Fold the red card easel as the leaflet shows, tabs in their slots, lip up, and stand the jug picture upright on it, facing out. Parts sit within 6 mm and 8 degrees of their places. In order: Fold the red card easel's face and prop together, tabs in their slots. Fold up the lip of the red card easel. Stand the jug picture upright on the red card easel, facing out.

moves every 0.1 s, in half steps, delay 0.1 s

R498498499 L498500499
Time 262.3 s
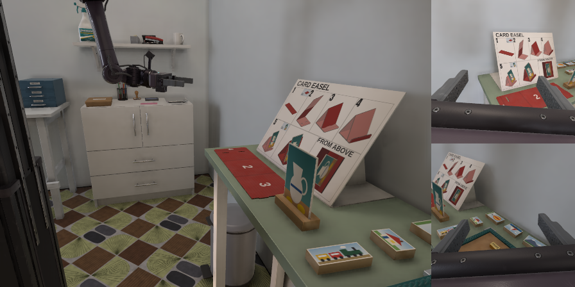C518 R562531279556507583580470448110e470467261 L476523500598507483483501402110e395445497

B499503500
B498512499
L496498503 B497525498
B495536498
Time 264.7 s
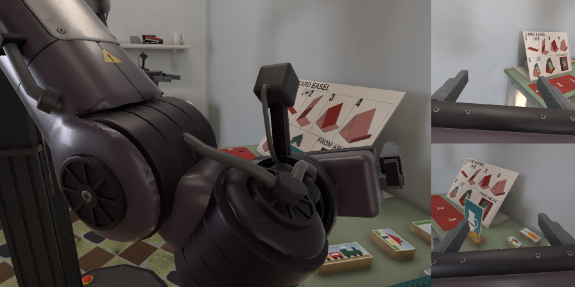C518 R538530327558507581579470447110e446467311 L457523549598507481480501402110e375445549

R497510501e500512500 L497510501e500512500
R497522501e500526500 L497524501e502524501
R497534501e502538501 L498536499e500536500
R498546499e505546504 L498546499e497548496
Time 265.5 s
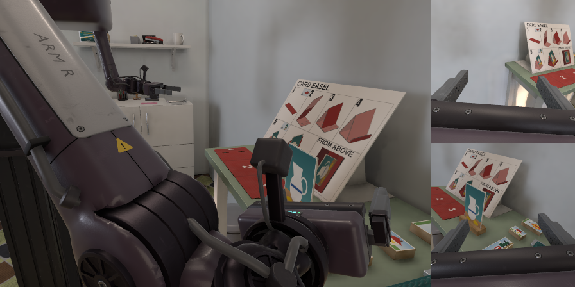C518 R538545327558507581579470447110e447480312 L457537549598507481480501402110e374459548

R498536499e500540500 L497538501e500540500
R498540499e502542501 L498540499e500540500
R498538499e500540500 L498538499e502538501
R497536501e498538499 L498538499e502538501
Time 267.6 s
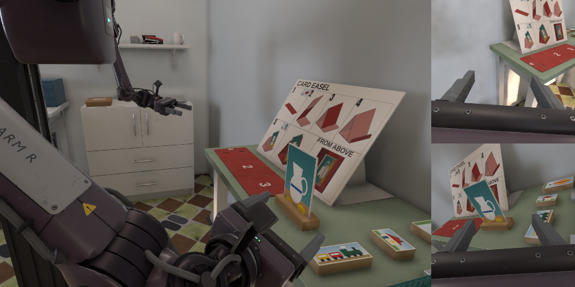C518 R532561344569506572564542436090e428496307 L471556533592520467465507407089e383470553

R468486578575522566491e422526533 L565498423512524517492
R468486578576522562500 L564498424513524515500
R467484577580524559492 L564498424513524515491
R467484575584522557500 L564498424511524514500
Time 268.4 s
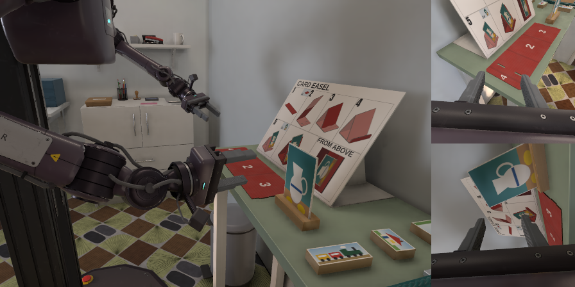C518 R518555378587504549477591534057e394509330 L501556499568546442431511428056e389486551

R472488566578518536500e456510576 L551498432507524512500
R485492535544510519500e489498513 L528498460505514507500
R494498508e520490454 L506498487
Re537488434
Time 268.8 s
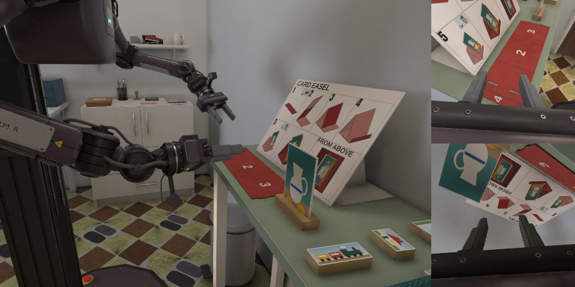C518 R513552392592503539465552578049e386511343 L513556486554554435420509441050e404499546

R497500496500500500500e543488434
Re548490439
Re552490443
Re554490449
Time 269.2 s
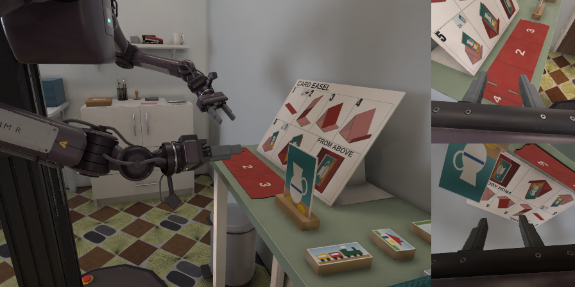C518 R513552391592503539465552578049e394508329 L512555485554554436420509441050e404499546

Re558490455
Re561490458
Re562490464
R494498508512502503493e546500483 L505502489502504501500
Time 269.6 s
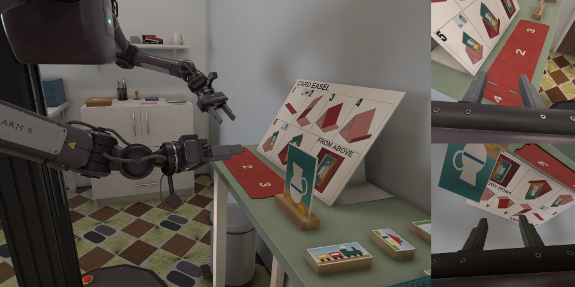C518 R513552392592503540465552578049e407506318 L512555486554554436420509441050e404499546

R481496538548512517500e496528527 L529508459504514506500
R471498564582520529500 L549514433506522510500
R469508572596520532500 L554522422508526511500
R468524565598520528500 L550532422508528511500
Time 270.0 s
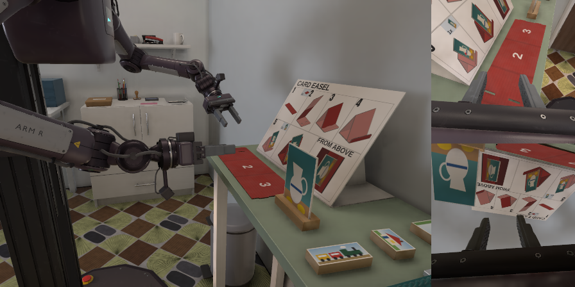C518 R510552399594502533467518593042e407511323 L519557477545558432414507449050e415504542

R473546545598520523500 L542540425506526510500
R478564527599520520500 L534544432506524510500
R486576506599518515500 L524538447505520509500
R491582491598518513500 L513526464504512506500
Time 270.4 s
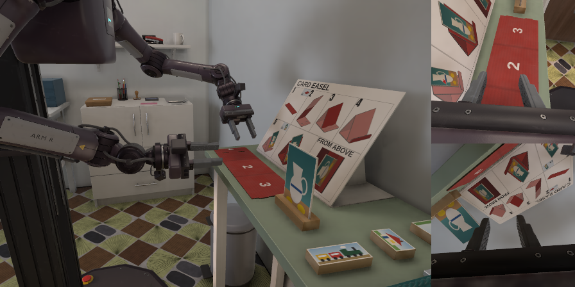C518 R504562410598501519485443581042e395520347 L529566461526564428405502468050e440506529

R495584484598518510500 L503512484504506502500
R495576482590516507500 L500500496
R496560485572512504500
R497540487550508502500
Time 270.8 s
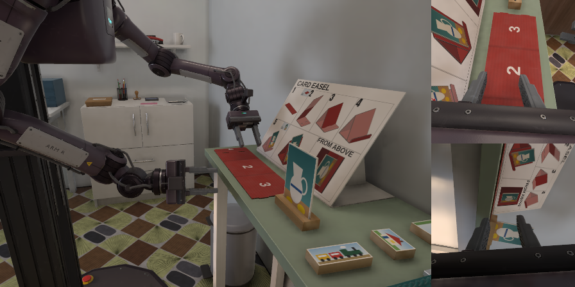C518 R503580407600500505498403523042e392523368 L531570456520566427404500474050e447505524

R499520493524504501500
R500506496506502501500
hold
hold
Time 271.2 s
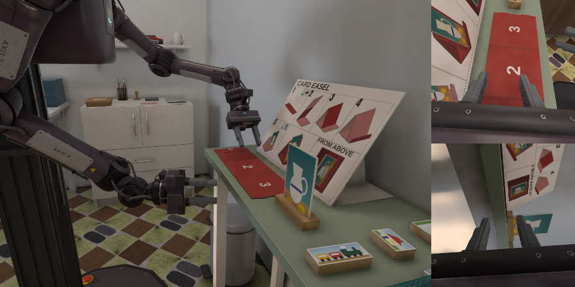C518 R503586406600500501500400500042e393524374 L531570456520566427404500474050e447505524

hold
hold
R499496497 L496500498
hold
hold
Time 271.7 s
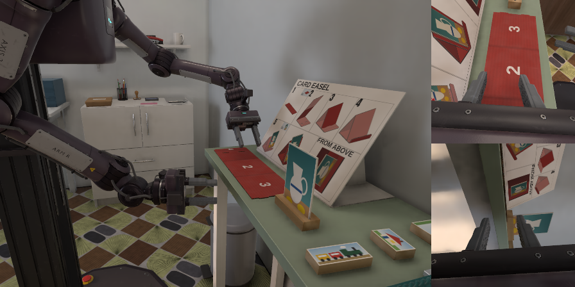C518 R503585406600500501500400500042e393524374 L531570456520566427404500474050e447505524

R496494494500498500488 L499508484504500502500
R496488489 L502520468510500503500
R498492490500498500500 L505530453516500503500
R498498495 L505534449518500504500
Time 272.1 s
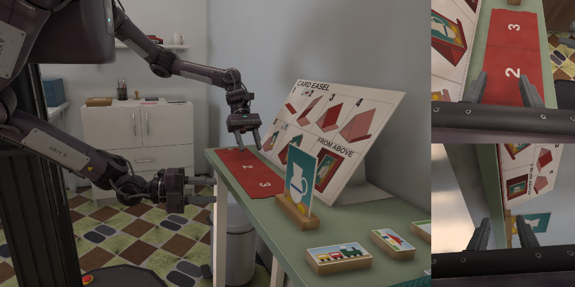C518 R503584404600500502500400500034e392523372 L531573452519570431404500474050e448506522

L502532459514500503500
L501528476510500503500
R497498501 L498526490
L497522496
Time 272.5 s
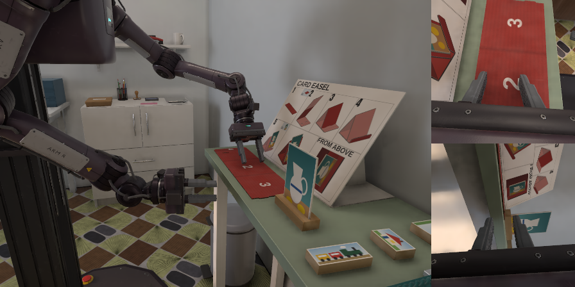C518 R503584404600500502500400500030e391523371 L532581444517576438403500474050e454506514

L491512496
L484506497
L470506492
L461506490502502501500e474520512
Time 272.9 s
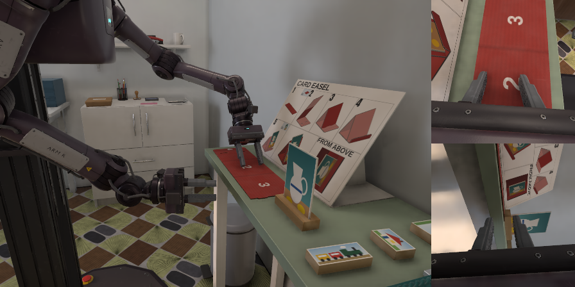C518 R503584404600500502500400500030e391523372 L531582444517576437404500474050e453507514

L453506488
L451506487
L453506488
L457506488
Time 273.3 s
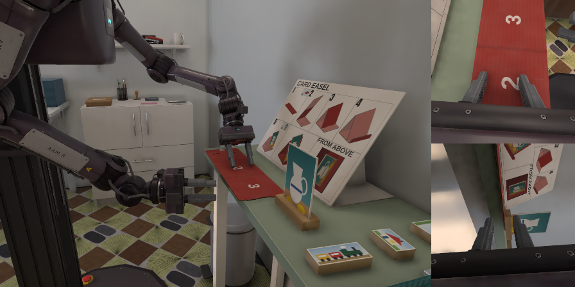C518 R502584404600500502500400500030e391523371 L522582441517576438403500474050e447511518

L466506492
L474504494
L483490498
L490474506498502499500
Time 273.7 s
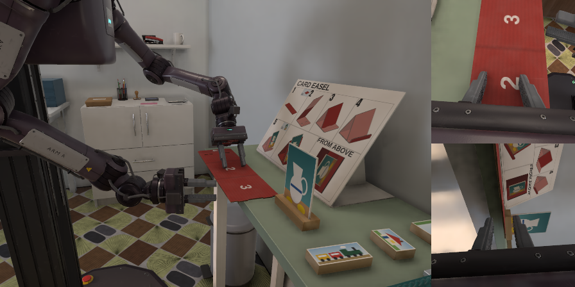C518 R503584404600500502500400500030e391523371 L516582440516576438403500474050e443512520

L491472531493500496500
L484484559488498497500
L480494577484498497500
L480494586482498496500
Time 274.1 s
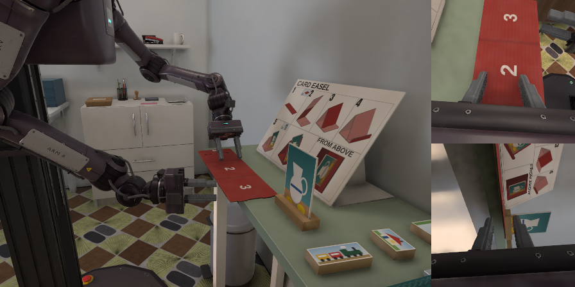C518 R503584404600500502500400500030e391523371 L514578449518572433404500474050e437511527

L477496587482500496500
L480496582483500494500
L483498572485498495500
L486500560488498497500
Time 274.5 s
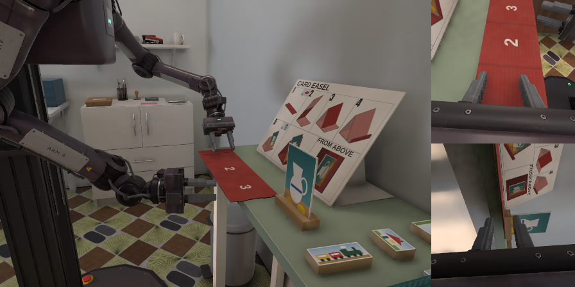C518 R503584404600500502500400500030e391523371 L509577468522562424404500473050e427507536

L490510539492500498500
L493516523496500500500
L495520511
L497520505
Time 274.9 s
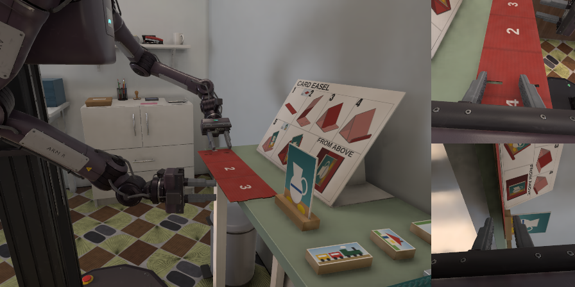C518 R503584404600500502500400500030e391523371 L507580476523557421404500472050e424506538

L497512501
hold
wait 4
R499500497
R500500496
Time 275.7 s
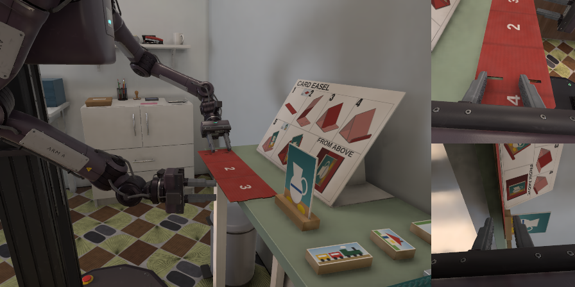C518 R503584404600500502500400500030e391523371 L507582477523557421404500472050e425506538

hold
R499500497
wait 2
R518500504500500500491
R537502511500500500486
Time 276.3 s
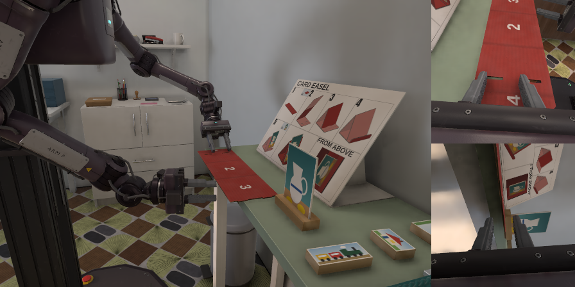C518 R503584404600500502500400500030e391524371 L507582477523557421404500472050e425506538

R543502508
R539500502
R523498498
hold
